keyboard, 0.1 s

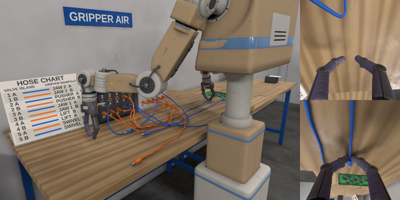R 417 397 1442, 23 93 28, -77 0 64, 3, tips 0 -10 147, 0 9 147. L -254 360 793, -3 100 -4, 67 -1 -74, 24, tips 0 21 146, 0 -20 146. Base. Camera 416, -1 27 96, 100 3 0

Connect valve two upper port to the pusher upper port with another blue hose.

R> a10 r2 s11 x3
